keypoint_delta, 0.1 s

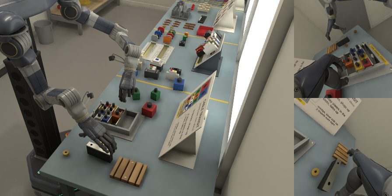R -170 863 733, -4 100 -8, 91 0 -41, 96, tips 15 -36 106, 21 130 107, 4 130 108, -12 131 105, -31 124 85. L -77 850 1036, -1 100 -3, 16 3 99, 24, tips 14 -27 124, 24 -66 125, 6 -66 125, -10 -41 61, -21 -39 57. Base. Camera 960, 3 63 77, 100 -5 0

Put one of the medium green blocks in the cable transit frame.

R500500500500499500500499500t500501501i500500500m500500500r500500500l500501499 L520500545500500497502501506t500499500i500500500m500500500r499500503l500500501 B500500500
